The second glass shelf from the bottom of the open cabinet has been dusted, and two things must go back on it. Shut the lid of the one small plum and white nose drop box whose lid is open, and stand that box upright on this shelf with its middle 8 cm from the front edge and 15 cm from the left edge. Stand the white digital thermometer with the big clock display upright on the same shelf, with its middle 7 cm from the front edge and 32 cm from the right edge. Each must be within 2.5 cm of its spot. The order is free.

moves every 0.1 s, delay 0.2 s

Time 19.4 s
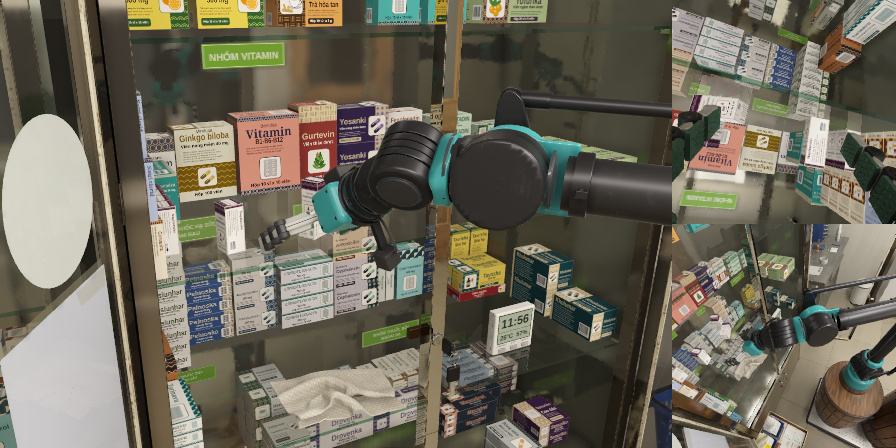C519 R492577454452557567418499443116

R552518502499504499500
R551520505499504499500
R550522508499504500500
R549523512499503500500
R548524515499503499500
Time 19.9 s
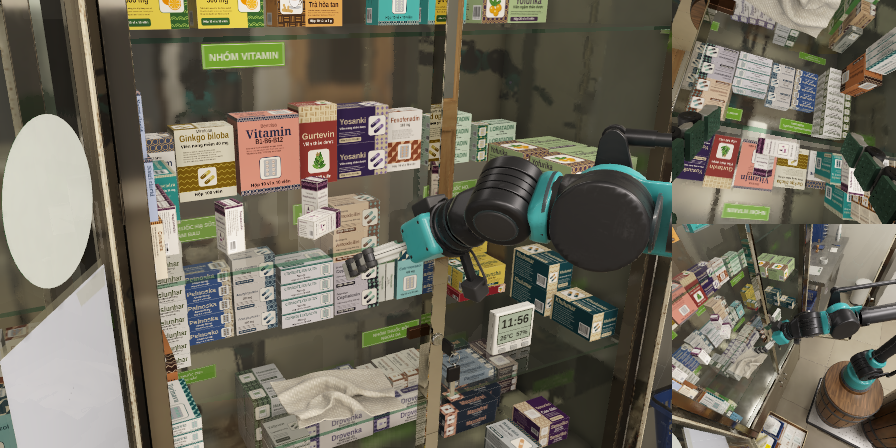C519 R521588455456558569415498447116

R545525518500504499500
R543526521500504499500
R541528524500503499500
R540529527500503499500
R538528528501504500500
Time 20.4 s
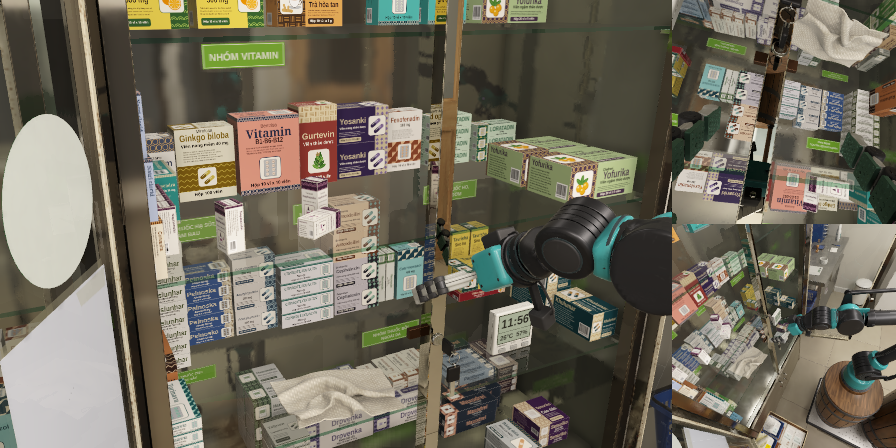C519 R545602464459558571413497452116

R538528529501504499500
R538529529500503499500
R537529530500503499500
R537529530500503499500
R536528531500503499500
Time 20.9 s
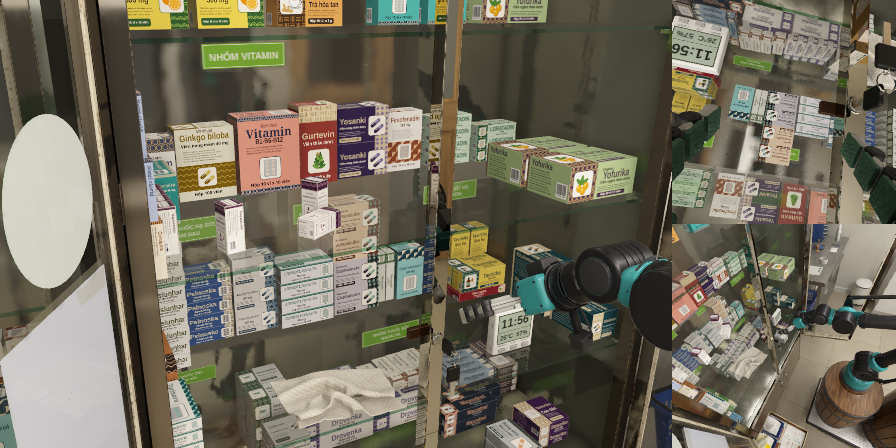C519 R566618479462557573410497456116

R535528533
R533528535499502498500
R530527535
R527525534499500498500
R522520529
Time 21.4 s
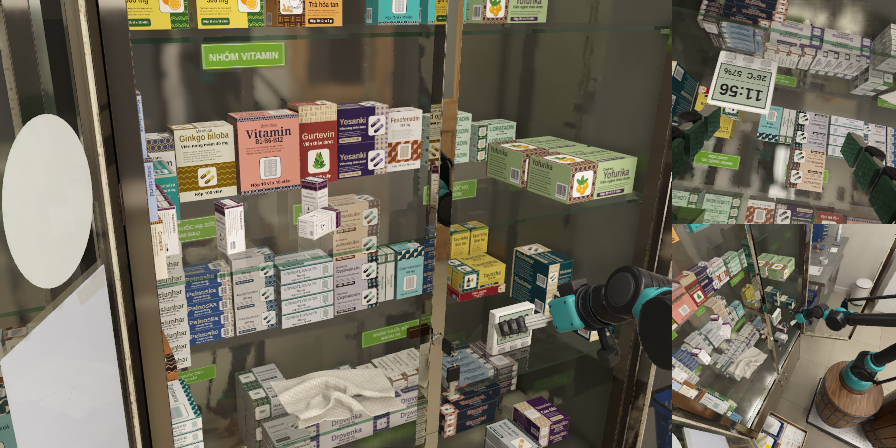C519 R585634497465557574409498458116

R515514521
R508507511
R503502504
R500499500500500499500
hold
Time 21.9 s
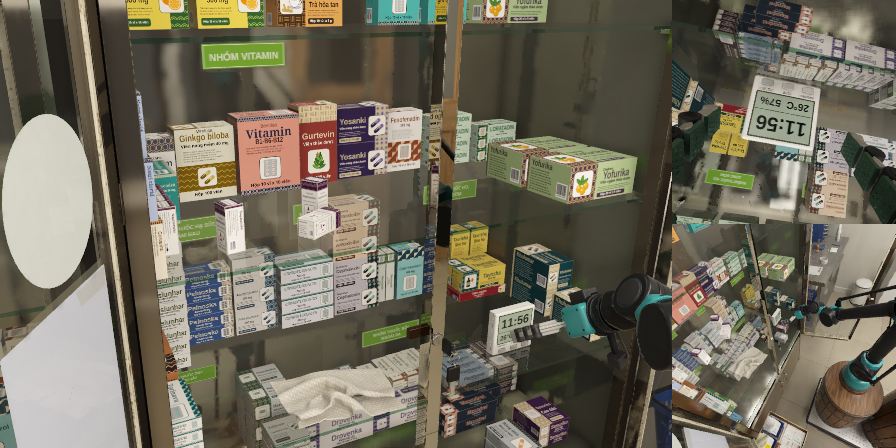C519 R594643509465558574409499458116

hold
R496502507
R491505515500499500500
R487506523
R486507525500499500500
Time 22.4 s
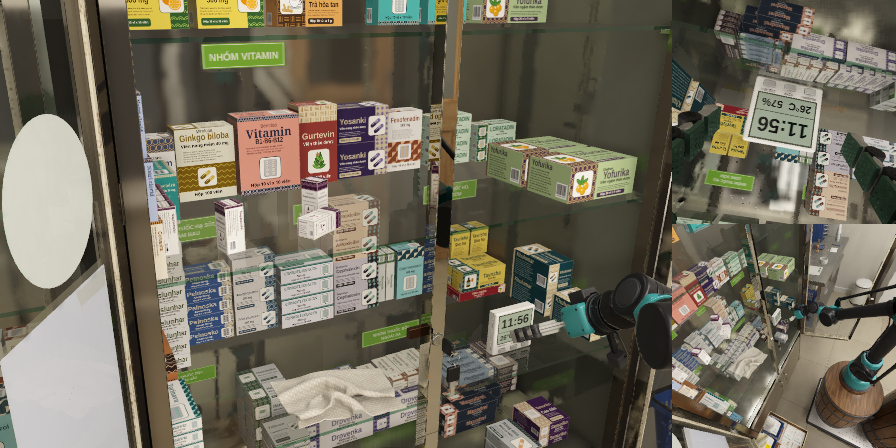C519 R593644511465558573409500458116

R487505524
R489501521500499500500
R491499517
R493499513
R496499507
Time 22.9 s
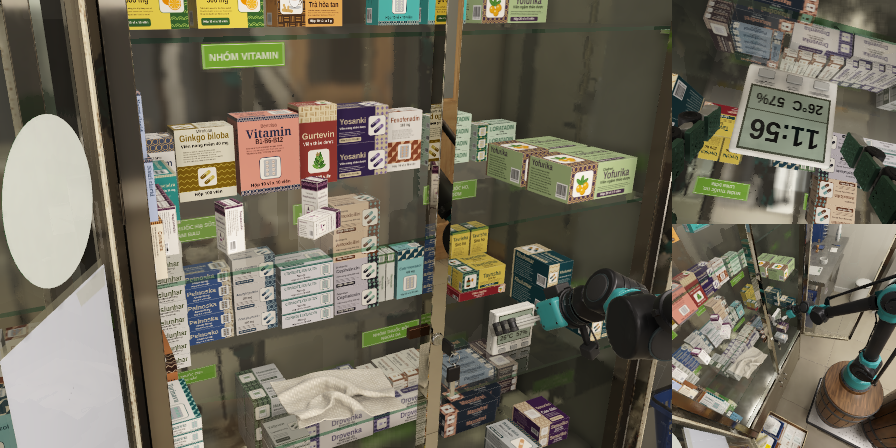C519 R586646524464558573410500456116

hold
hold
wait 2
R499499499
R499498498
R499498498
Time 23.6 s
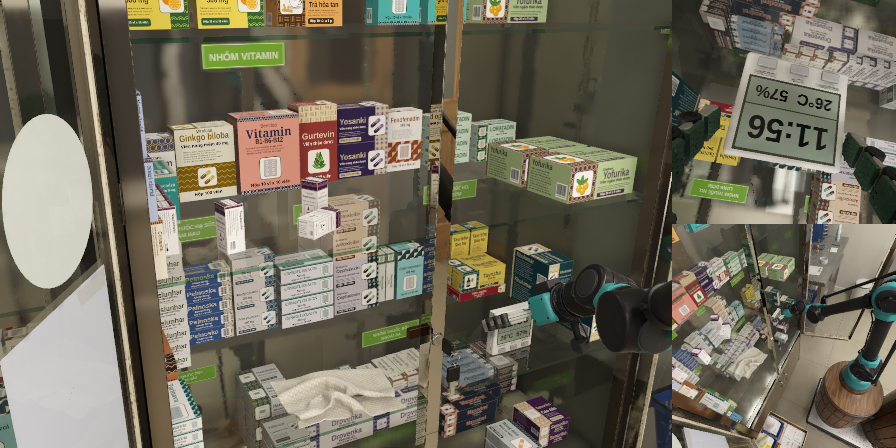C519 R585647527464558573410500456116

hold
hold
hold
R500498499500500500474
hold
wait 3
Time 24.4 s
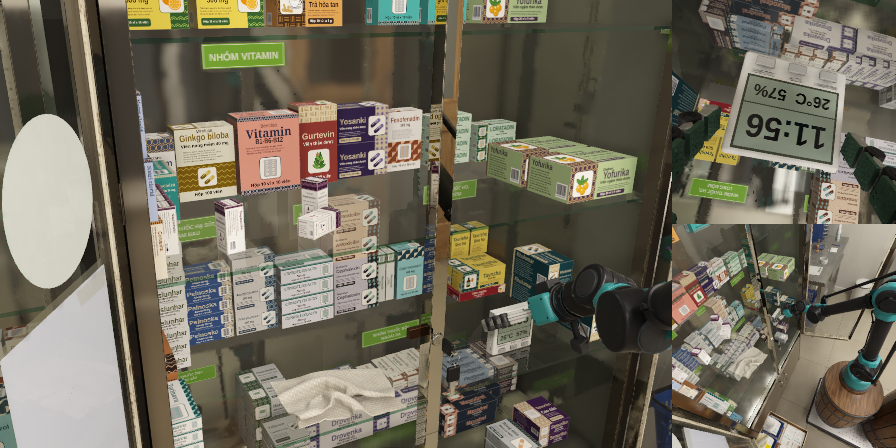C519 R585646526464558573410500456115

hold
hold
hold
R500497499
R500493499
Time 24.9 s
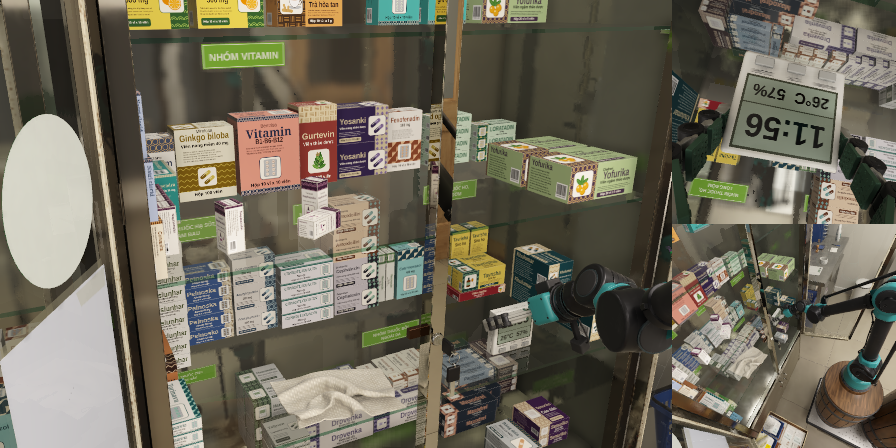C519 R585646526464558573410499456097

R499491499
R499491499
R500492499
hold
R500498499
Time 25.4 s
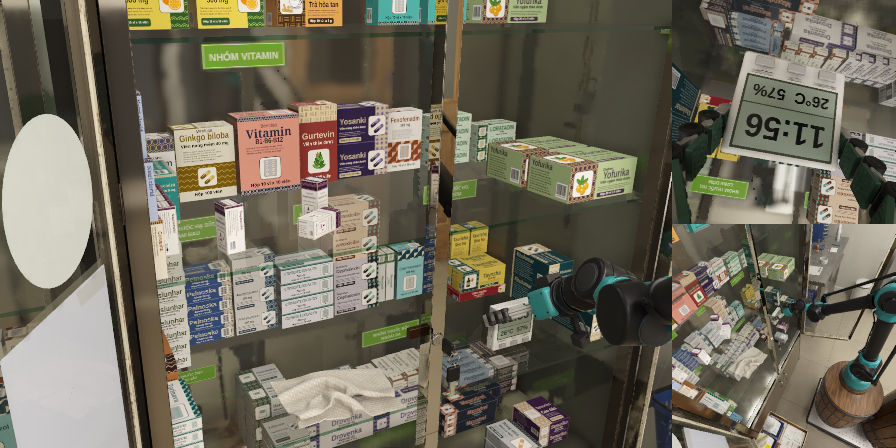C519 R585643526464559573410500456097

hold
hold
R501491493
R503482486
R506472477500501500500
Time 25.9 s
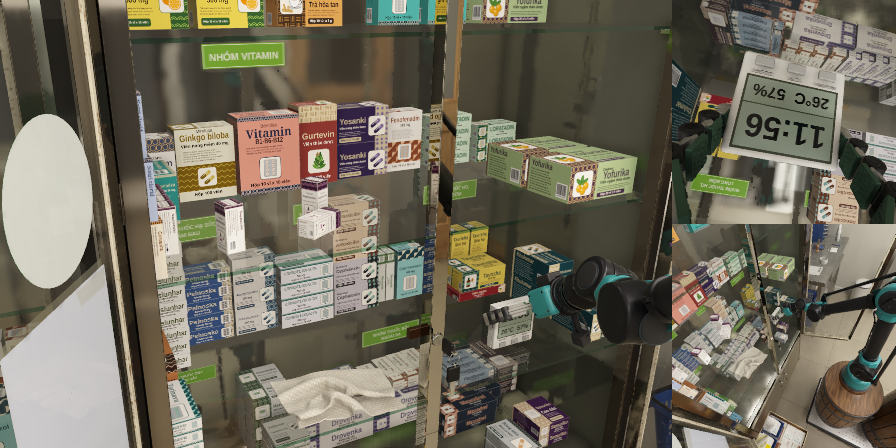C519 R585642525464559573410500456097

R507465471501502500500
R507459467
R506456468501501500500
R505454470500501500500
R503453471500501500500
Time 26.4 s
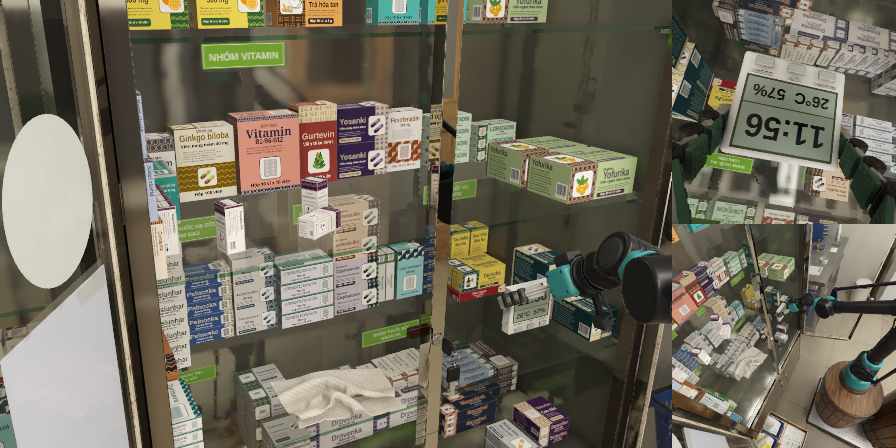C519 R588623511466559573409500458097

R502451473501501500500
R501450475501501501500
R499449478500501501500
R498448480500501500500
R497448482501501500500
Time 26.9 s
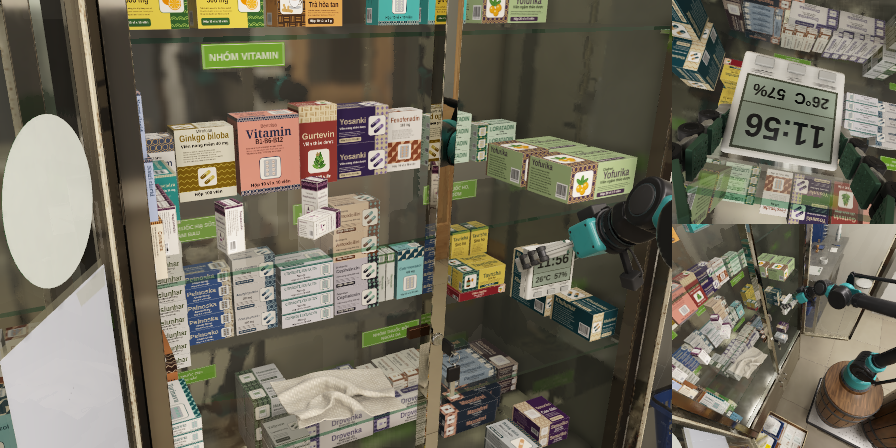C519 R589597496467560573408500460097

R496447484501501501500
R493447488500501501500
R489450493
R482460508501499500500
R476472523
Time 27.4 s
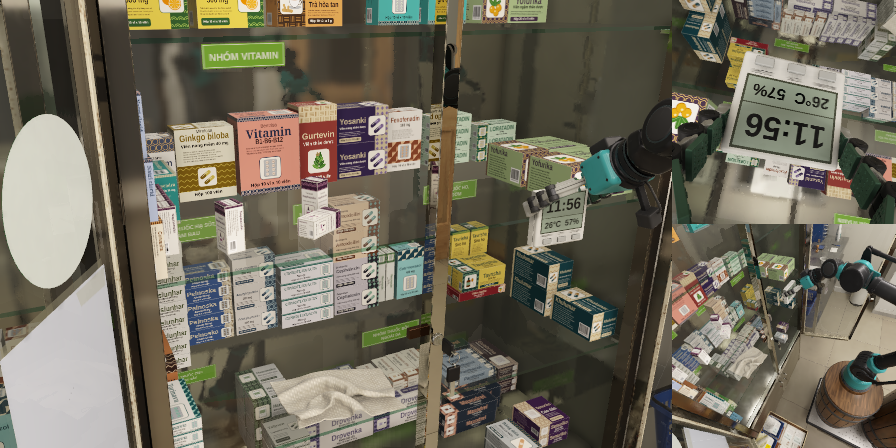C519 R586570489469560574408499462097

R473486533501498501500
R474495535502497501500
R475501535502497501500
R477504533501497500500
R484508524
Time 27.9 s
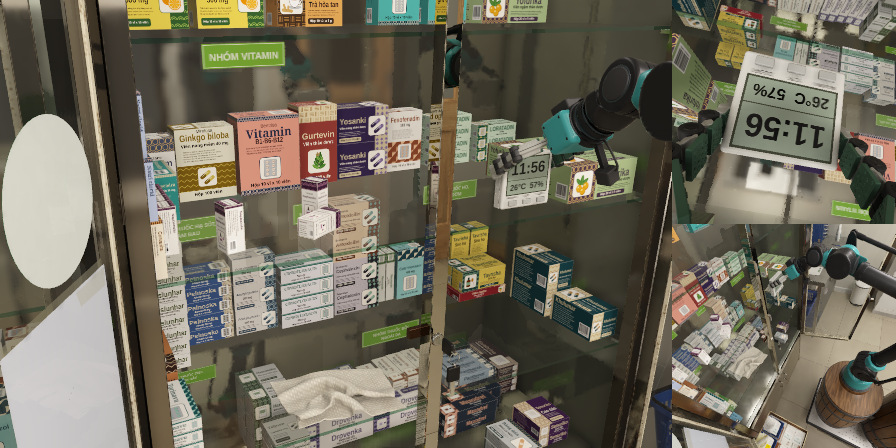C519 R573563505466559574409500458097

R492511513
R497511505
R499509501
R499505499
R500501499
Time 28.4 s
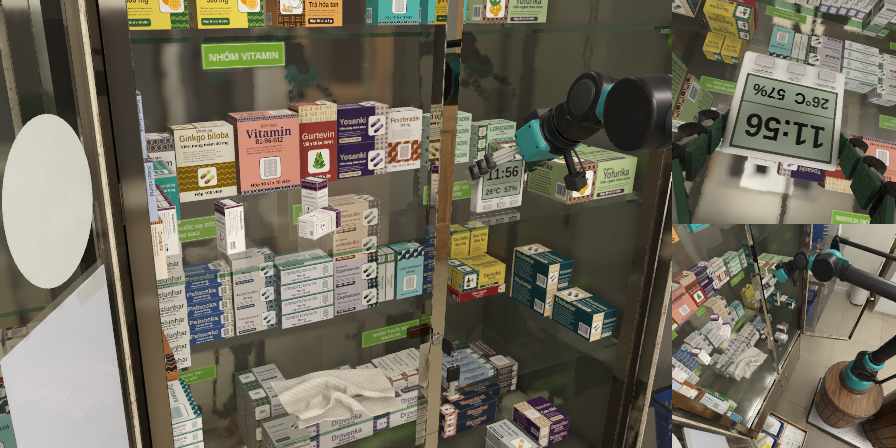C519 R568569513465558573410500457097

hold
hold
R500500499500499500519
hold
hold
hold
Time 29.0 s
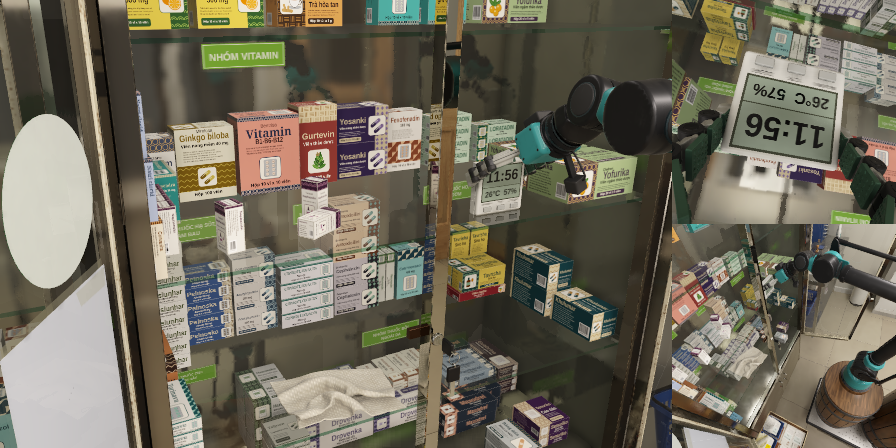C519 R568569513464558573410500456097

hold
hold
R500499499
hold
R502498495
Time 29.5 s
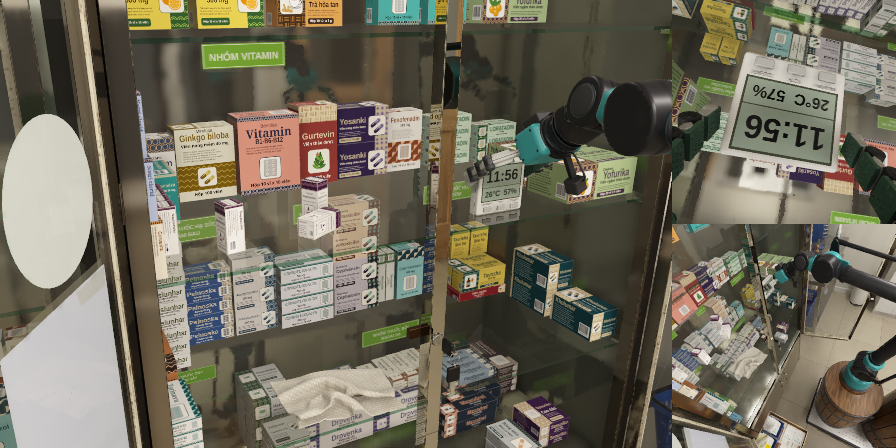C519 R568569513464558573410500456116

R506496487
R511493477
R516490467
R518487462
R518484461
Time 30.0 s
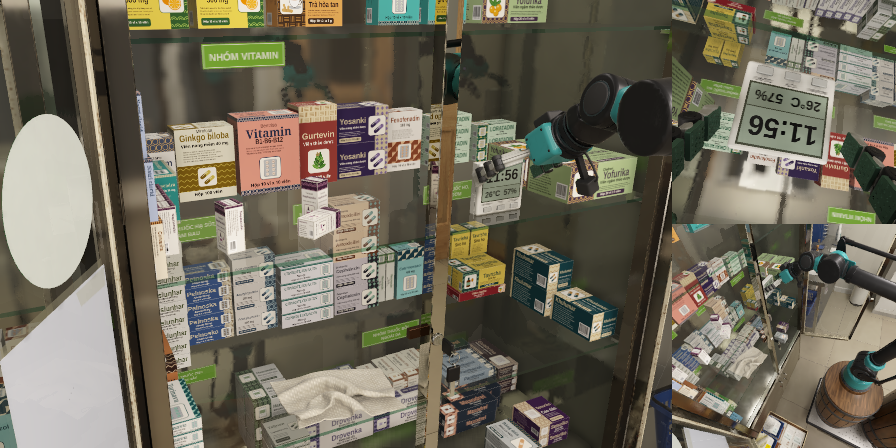C519 R573567504464558573410500456116

R516484467
R512488477
R506493487
R502496494
hold
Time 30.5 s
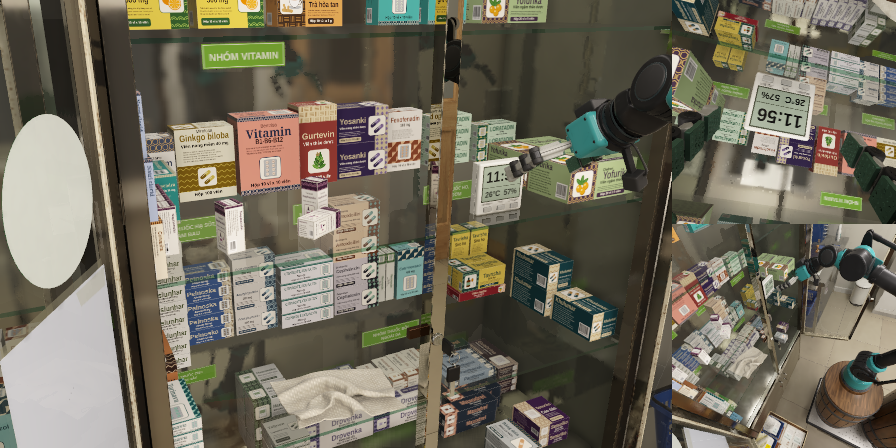C519 R580561489464558573410500456116

R500499500
hold
hold
hold
R500499499
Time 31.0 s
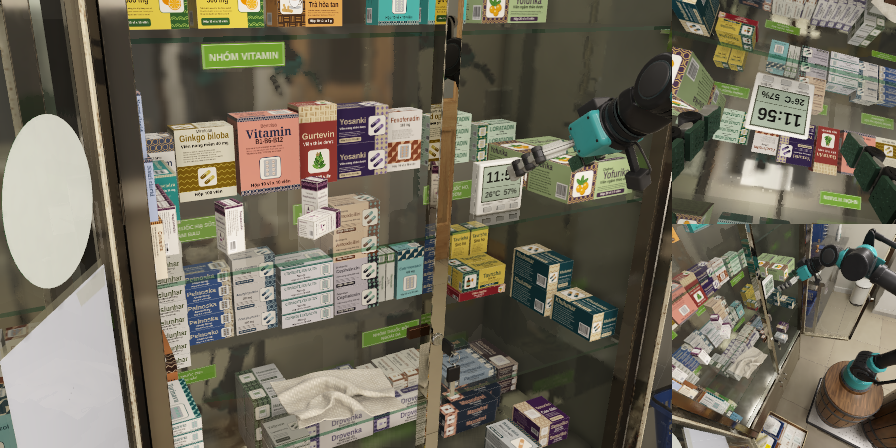C519 R580561489464558573410500456116

hold
hold
hold
hold
hold
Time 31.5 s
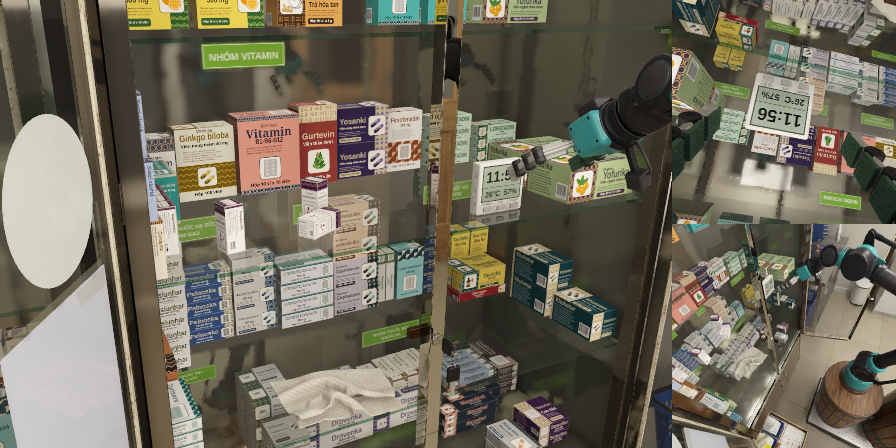C519 R580561489464558573410500456116

done
